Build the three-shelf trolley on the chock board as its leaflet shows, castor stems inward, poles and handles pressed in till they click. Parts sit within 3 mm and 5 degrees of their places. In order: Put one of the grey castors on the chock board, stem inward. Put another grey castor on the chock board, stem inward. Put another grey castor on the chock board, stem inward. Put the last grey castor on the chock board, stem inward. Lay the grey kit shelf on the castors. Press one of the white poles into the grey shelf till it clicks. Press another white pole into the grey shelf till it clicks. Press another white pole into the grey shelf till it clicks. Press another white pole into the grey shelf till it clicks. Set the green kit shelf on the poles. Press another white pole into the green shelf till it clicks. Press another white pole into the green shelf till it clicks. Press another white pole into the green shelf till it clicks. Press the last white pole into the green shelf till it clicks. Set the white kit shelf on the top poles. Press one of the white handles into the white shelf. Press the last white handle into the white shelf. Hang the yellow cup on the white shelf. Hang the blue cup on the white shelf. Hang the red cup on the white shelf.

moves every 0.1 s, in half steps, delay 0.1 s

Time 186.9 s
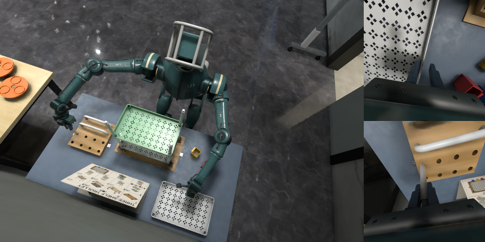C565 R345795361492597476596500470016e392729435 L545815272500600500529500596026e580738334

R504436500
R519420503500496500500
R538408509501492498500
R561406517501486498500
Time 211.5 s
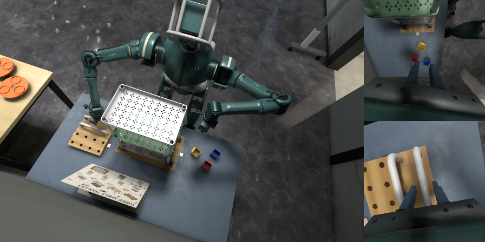C565 R377816386467594510530500595042e394710432 L555739342499600498554502584026e629676356

L542614477501508498500
L539616478501506498500
L536616479502506501500
L536618479502508501500
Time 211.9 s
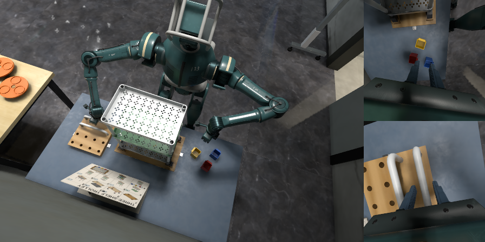C565 R377816386467594510530500595042e394710432 L564765338500600499558501581026e633688357

L534616479500508500500
L531608480500506500500
Re500498500 L527596483500504500500e497544496
L520572488500504500500e500540500
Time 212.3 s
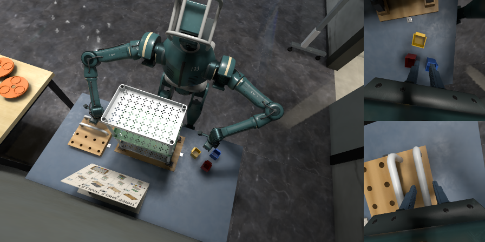C565 R377816386467594510530500595042e394710432 L571789333500600500562500578026e632698356

L513548493
L505522496
L501506498
hold
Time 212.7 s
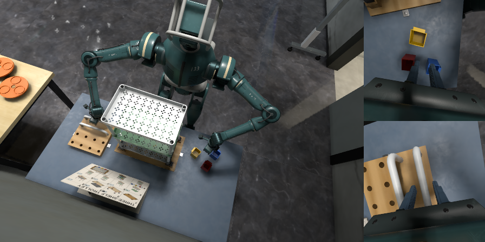C565 R377816386467594510530500595042e394710432 L573795332500600500563500577026e632701355

hold
R500500500500500500460
R500500500500500500460
R500500500500500500460
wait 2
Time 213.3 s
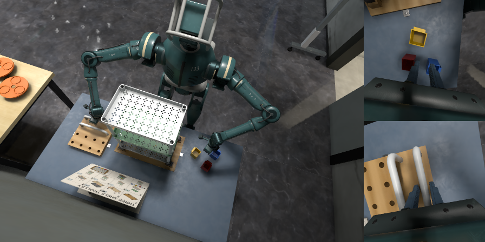C565 R377816386467594510530500595018e394710432 L573795332500600500563500578026e632701355

hold
hold
hold
R500482500
R500462500
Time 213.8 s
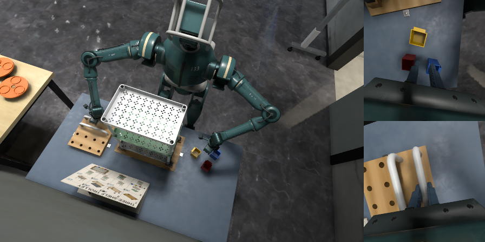C565 R377816386467594510530500595016e394709432 L573795332500600500563500578026e632701355

R500446500
R500436500
R502416501500496500500
R505398503498492499500
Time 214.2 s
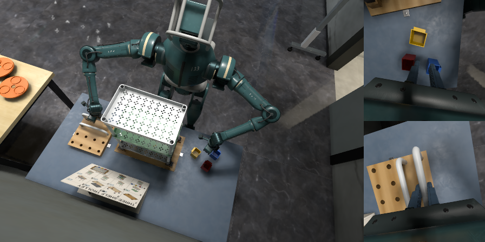C565 R377803386467594510530500595016e392704441 L573795332500600500563500578026e632701355

R513384505498488499500
R521378507498482499500
R528376508498476499500
R531378510498472499500
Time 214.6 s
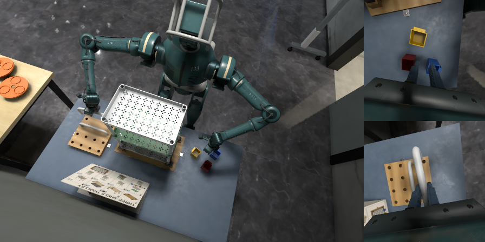C565 R380778387467594504519502598016e392699456 L573795332500600500563500578026e632701355

R538380509497470501500
R544382507497466501500
R549384506496464503500
R552384505496462503500
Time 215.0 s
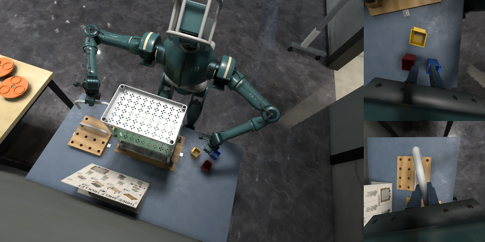C565 R389752388467594494495505600016e395698467 L573795332500600500563500578026e632701355

R558386501498462504500
R564390500497462505500
R569392494497462505500
R573394491497462505500
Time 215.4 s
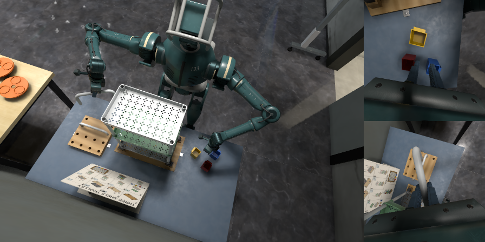C565 R402728389467592482468507594016e394696466 L573795332500600500563500578026e632701355

R577398487499464506500
R583400481499466506500e493444428
R586404475500468504500e498430422
R589408473500470504500e507422418
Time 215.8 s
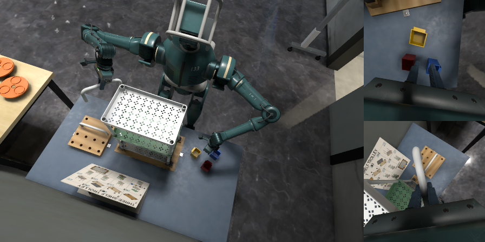C565 R418705386468590472444506583015e393685452 L573795332500600500563500578026e632701355

R595418467502470505500e518414415
R600424461502472505500e532398427
R602430457501474503500e549386447
R606436454502476501500e559394448
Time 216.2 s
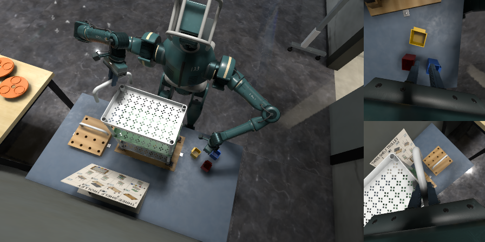C565 R439688378471590466428503569015e400664436 L573795332500600500563500578026e632701355

R606448450502476501500e564414435
R609458445504476502500e569432426
R611466441504478500500e574444421
R612476439504480497500e578456421
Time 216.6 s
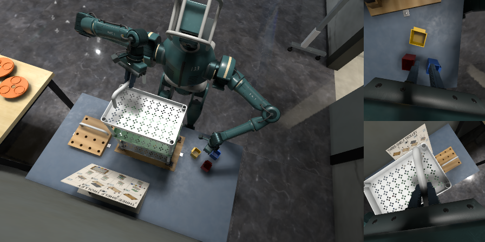C565 R462677367475590464417500556015e415648421 L573795332500600500563500578026e632701355

R613484438504480497500e582466423
R612494435504480497500e585476425
R611502432505482496500e589486427
R611506432506484497500e591494431
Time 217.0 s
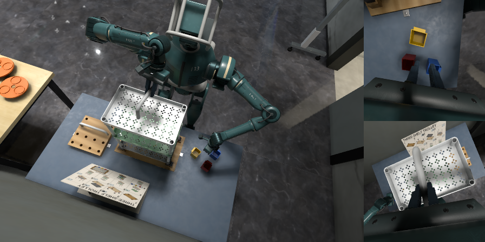C565 R486674354482592465410499543015e434642405 L573795332500600500563500578026e632701355

R605514434505484496500e591504435
R597522436505486496500e582512444
R575526449503488495500e564516457
R550526465502492496500
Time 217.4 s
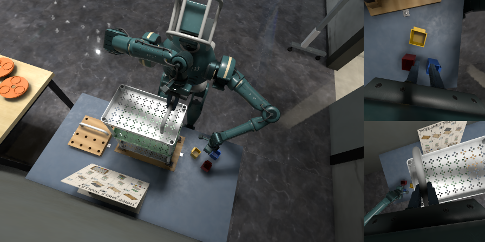C565 R508678340488594468406499533015e452643392 L573795332500600500563500578026e632701355

R526528482
R508528493
R499518497
hold
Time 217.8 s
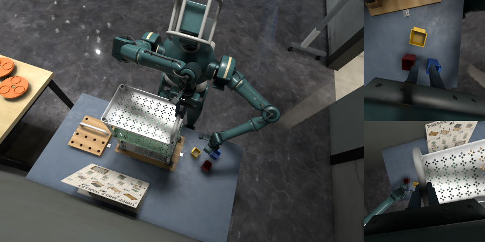C565 R513683337489594468405500531015e454646390 L573795332500600500563500578026e632701355

hold
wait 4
R502502501
R503506499
R503510499
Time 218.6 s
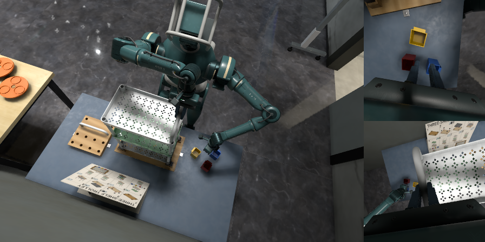C565 R513684336490594468405500531015e454646389 L573795332500600500563500578026e632701355

R503510499
R503510499
R503510499501498498500
R502510501
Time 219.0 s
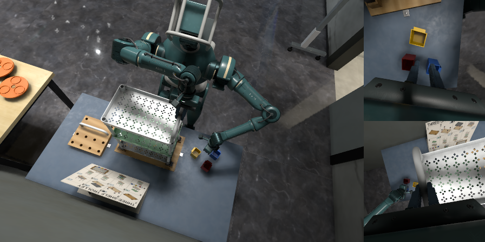C565 R514687336490594468405500531015e453647389 L573795332500600500563500578026e632701355

R500508500500500500500
R500510500
R500512500
R500510500
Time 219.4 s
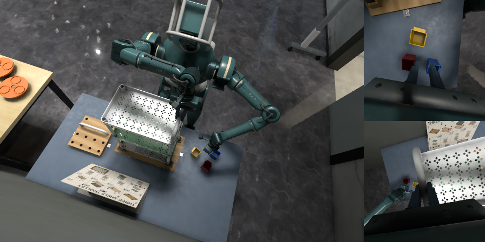C565 R514689336490594468405500531015e453648388 L573795332500600500563500578026e632701355

R500510500
R500510500
R500510500
R500510500e499498502
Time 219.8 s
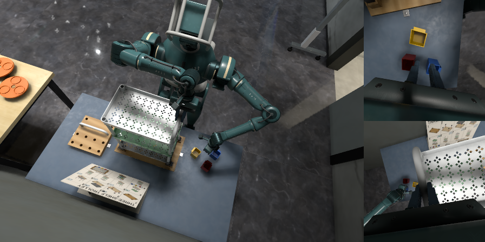C565 R514691336490594468405500531015e453649387 L573795332500600500563500578026e632701355

R500510500
R499510502
R500510500
R500510500
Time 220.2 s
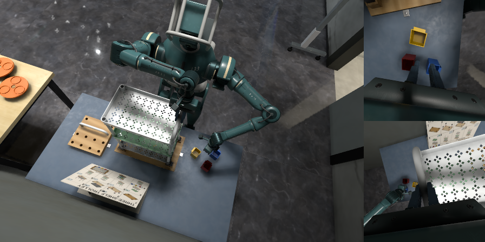C565 R514693336490594468405500531015e452649387 L573795332500600500563500578026e632701355

R500510500
R500510500
R500512500
R500514500
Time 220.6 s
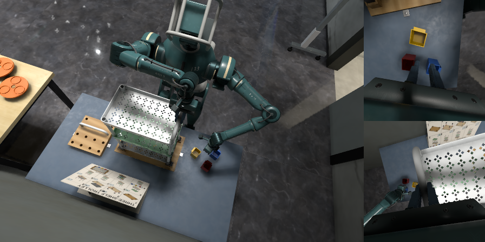C565 R514695336490594467405501531015e452649387 L573795332500600500563500578026e632701355

R500518500
R500522500
R501526498
R501528498
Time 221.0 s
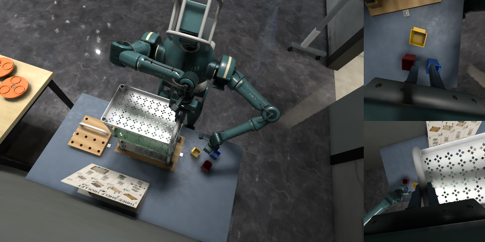C565 R514695337490594467405501531016e451649387 L573795333500600500563500578026e632701355

R499500497502500501500
R498500499
hold
hold
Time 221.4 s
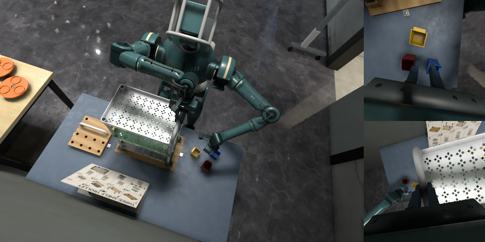C565 R514695336490594467405501531015e451650387 L573795332500600500563500578026e632701355

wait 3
R501500503503500499500
R501500503504500500500
R501500503
R501500503
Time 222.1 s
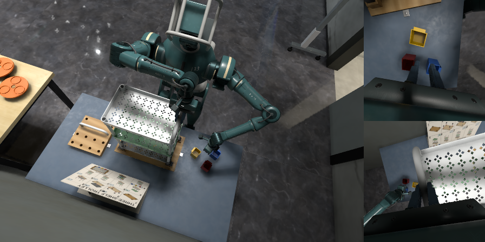C565 R514695337490594468405500531016e452650387 L573795332500600500563500578026e632701355

hold
hold
R501500503503500499526
hold
hold
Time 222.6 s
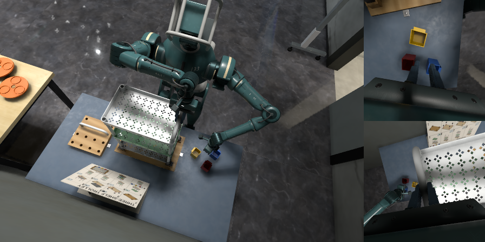C565 R514695337490594468405500530025e452650387 L573795332500600500563500578026e632701355

hold
hold
hold
R500498500
R500482500
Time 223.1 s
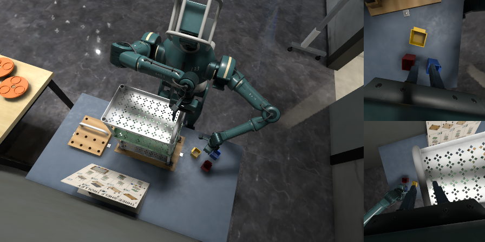C565 R514695337490595469405500530041e452650387 L573795332500600500563500578026e632701355

R500464500
R497452501
R490448502500502500500
R467456507501510498500e483480523
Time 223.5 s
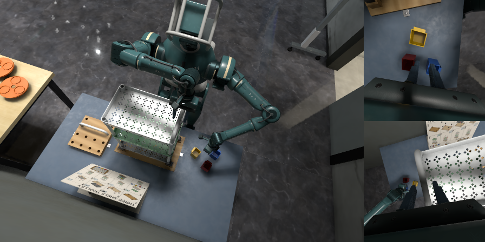C565 R514687337490595469405500531041e453647388 L573795332500600500563500578026e632701355

R437468516501516498500
R405478524502524496500
R385484529502530496500e417500542
R375494531504532497500e412504551
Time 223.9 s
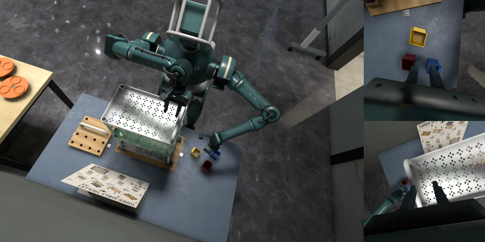C565 R498680341488595471410502544041e439645396 L573795332500600500563500578026e632701355

R374502533504534497500e415512552
R375510531504534497500e417520553
R375518531503534499500e423524554
R375524531503534499500e427530556
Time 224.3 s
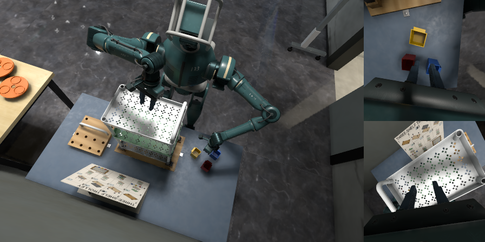C565 R471681348484596477424503565041e421649408 L573795332500600500563500578026e632701355

R377530532503536499500e431536556
R379538531503536499500e439540556
R383546528504534500500e444544554
R386554527502534501500e449548552
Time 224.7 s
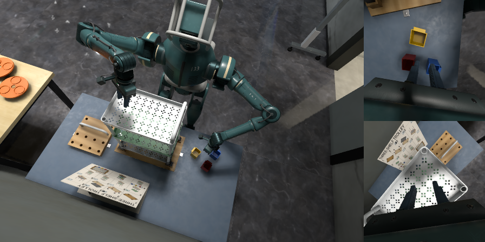C565 R444689355480597483444503582041e407658420 L573795332500600500563500578026e632701355

R388560527502534501500e454550553
R391566526502534501500e462550550
R396572524502534501500e468550547
R402578523501534503500
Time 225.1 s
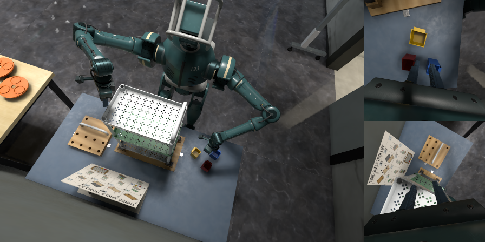C565 R420702361476597490466501594041e398669432 L573795332500600500563500578026e632701355

R406584523503532504500
R412592521503530504500
R418598518500530504500
R425602517500528504500
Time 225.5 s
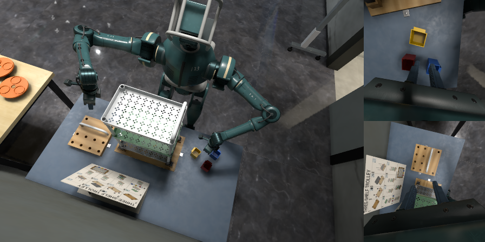C565 R400721366473596498490500599041e394681439 L573795332500600500563500578026e632701355

R431606515500526504500e493528517
R437610512500526504500e494528511
R444612511500524504500e496528500
R450618509501520503500e498524487
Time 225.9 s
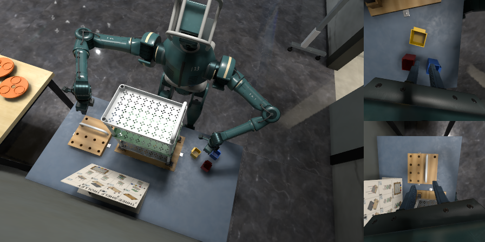C565 R386745369470595503510499600041e392687441 L573795332500600500563500578026e632701355

R455618508501518503500
R462620507500518504500
R468624505500516504500e500542470
R474624502499512502500e502544462
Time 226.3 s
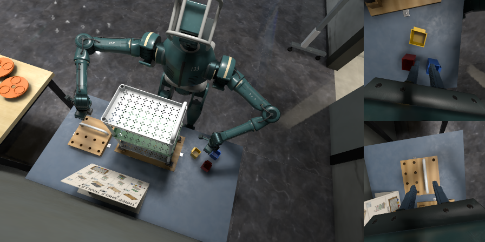C565 R376771371469595509523499597041e392694436 L573795332500600500563500578026e632701355

R481626501499508502500e507540456
R489624499499506502500e512540448
R494620499
R498606499
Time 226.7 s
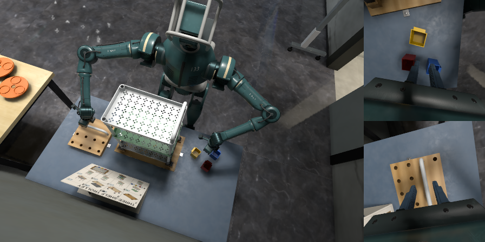C565 R372798372468594511530499596041e395703425 L573795332500600500563500578026e632701355

R501588498497500501500
R502562496
R504544497
R503522499
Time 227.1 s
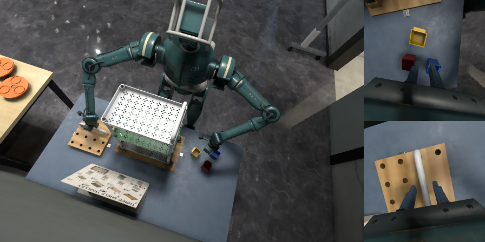C565 R372815372468594510530500595041e398712419 L573795332500600500563500578026e632701355

R501508498
hold
hold
hold
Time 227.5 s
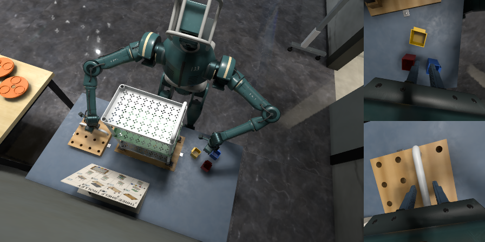C565 R372817371468594510530500596041e398713419 L573795332500600500563500578026e632701355

R500498500500500500460
R500498500500500500460
R500500500500500500460
hold
hold
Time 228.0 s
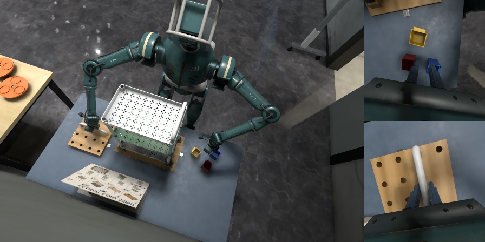C565 R372817371468594510530500596016e398713419 L573795332500600500563500578026e632701355

hold
hold
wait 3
R500484500
R500466500e490488519
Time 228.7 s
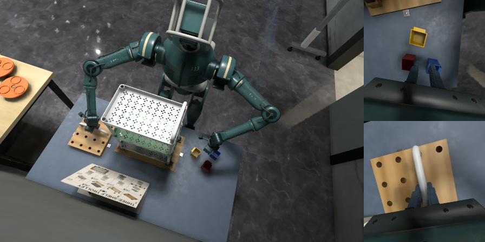C565 R372816371468594510529500596016e398712419 L573795332500600500563500578026e632701355

R497448501
R499438502
R503420499501498498500
R505406498501494498500
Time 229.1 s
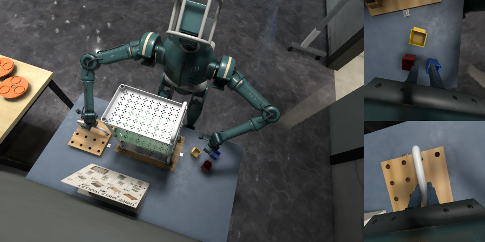C565 R372802371468594510529500596016e394706426 L573795332500600500563500578026e632701355

R512392499504488497500
R519384499504484497500
R524380497505478496500
R529380497506472494500e495464538 Le500502500
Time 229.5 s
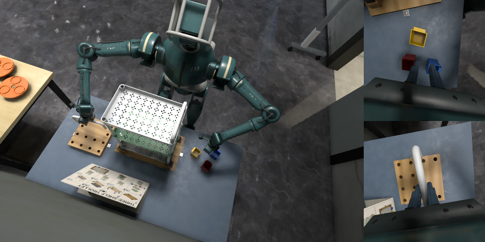C565 R376778371469595508517498598016e392698437 L573795332500600500563500578026e632701355

R533382497506468494500e498466533
R536384496504464493500e499474527
R541386495504460493500e500480521
R543386496504458493500e501478514
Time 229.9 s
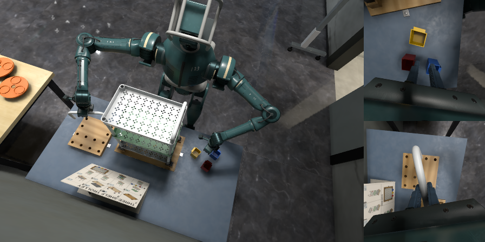C565 R384752370472596502491495599016e392692443 L573795332500600500563500578026e632701356

R546386495504456493500e502474508
R546386495503454495500e504470502
R548388494502452496500
R551388493500452496500
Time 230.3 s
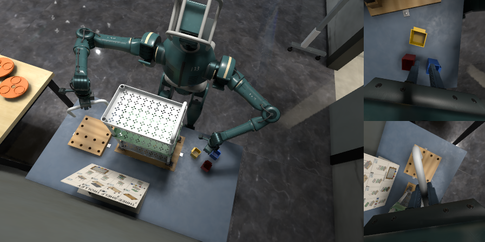C565 R394728369476597495457494590016e392686445 L573795332500600500563500578026e632701356

R554390492499452497500
R557392492496452498500
R562394490496452498500e510458481
R569398489496452500500e513452480
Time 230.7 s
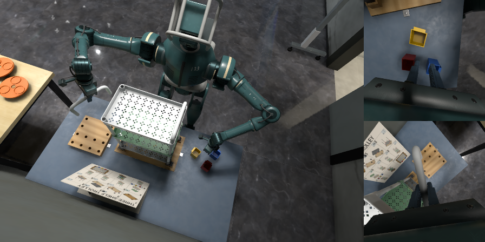C565 R406704367481597486428496569016e394679441 L573795332500600500563500578026e632701355

R576404486493452501500
R582412482491456500500
R585426482490462502500
R582444482490468502500
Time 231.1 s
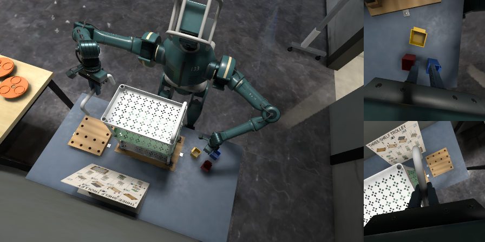C565 R424685364487596475409499542016e398669435 L573795332500600500563500578026e632701356

R564470486493476501500
R543496491495486502500
R521516495496494500500e501498503
R506524497498498499500
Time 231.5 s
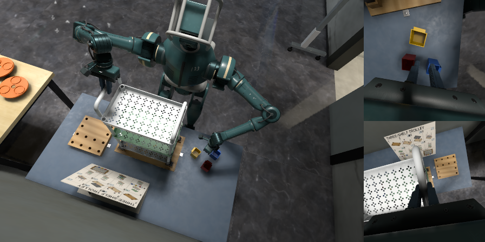C565 R434683362489594469405499531016e399666432 L573795332500600500563500578026e632701356

R500518500
hold
hold
hold
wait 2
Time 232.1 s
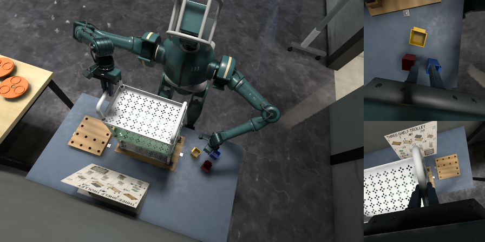C565 R434685362490594469405500531016e399667432 L573795332500600500563500578026e632701356

hold
R500502500
R503506499
R503510499499500497500
R501512498
R500512500
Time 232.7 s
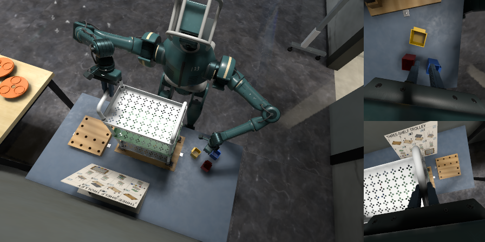C565 R434687361491594469405501531016e398668433 L573795332500600500563500578026e632701356

R502510501
R502510501
R500512500
R498512499
